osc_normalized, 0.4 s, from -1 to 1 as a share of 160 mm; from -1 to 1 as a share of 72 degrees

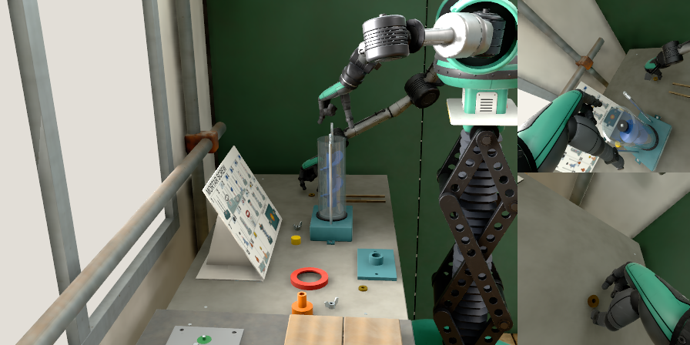R 524 -261 31, 0 0 -100, 97 -25 0, 26, tips 15 18 124, 15 75 125, 6 43 74, -10 40 66, -21 39 59. L 393 48 359, 1 0 -100, -90 43 -1, 68, tips 16 10 124, 15 -102 125, 6 -44 75, -10 -40 66, -22 -39 59. Base. Camera 165 1783 795, 25 -91 -32, -97 -25 -5

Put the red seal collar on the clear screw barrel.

[0.000, 0.000, 0.000, 0.000, 0.000, 0.000, 0.46, 0.000, 0.000, 0.000, 0.000, 0.000, 0.000, 0.000, 0.000, 0.000, 0.000, 0.000, 0.000, 0.000, 0.000, 0.000, 0.230, 0.385, 0.108, 0.019, -0.002, -0.037, 0.01, 0.000, -0.043, 0.003, 0.000, 0.078, 0.002, 0.000, 0.000, 0.000, 0.000, 0.000, 0.000, 0.000, 0.000, 0.000, 0.000, 0.000, 0.000]
